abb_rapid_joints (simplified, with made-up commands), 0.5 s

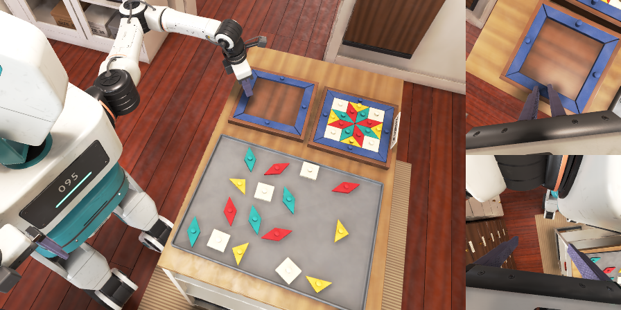R joints 123 50 -69 135 -41 104 -85, 213 -181 226, 0 0 -100, 0 100 0, 128. L joints 97 129 -90 120 -102 86 43, 206 611 40, 16 20 -97, 78 -62 0, 22. Torso joints 313. Base. Camera 599 -67 936, -28 42 -86, 83 56 1
T_ROB_R: MoveAbsJ [122.7,50.5,-69.4,134.9,-41.3,104.0,-85.1], v10, fine, tool0;
T_ROB_R: g_MoveTo 128.0;
T_ROB_L: MoveAbsJ [97.2,128.6,-90.4,120.3,-101.6,86.0,43.0], v10, fine, tool0;
T_ROB_L: g_MoveTo 22.4;
Set_torso [312.7];
Set_base [0.0,0.0,0.0];

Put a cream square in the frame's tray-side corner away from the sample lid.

T_ROB_R: MoveAbsJ [122.8,50.4,-69.4,134.7,-41.2,104.2,-85.1], v10, fine, tool0;
T_ROB_L: MoveAbsJ [97.2,122.7,-82.9,123.6,-97.2,93.0,46.3], v150, fine, tool0;
T_ROB_L: g_MoveTo 36.4;
Set_torso [311.6];
